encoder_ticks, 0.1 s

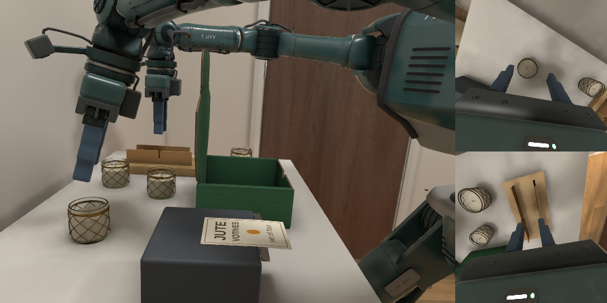R joints 97 31 -98 70 -84 88 -142, 574 -201 102, 1 0 -100, 0 -100 0, 30. L joints 100 22 -103 73 -92 77 -115, 606 131 108, 26 6 -96, 25 -97 0, 68. Torso joints 313. Base. Camera 418 572 243, -1 -97 -24, -100 -1 5
3148,2400,938,2842,1097,3046,436,30,3188,2303,875,2873,1002,2927,741,68,313,0,0,2048

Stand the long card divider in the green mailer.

3121,2375,931,2847,1081,3016,466,28,3188,2302,875,2873,1002,2927,741,68,313,0,0,2048
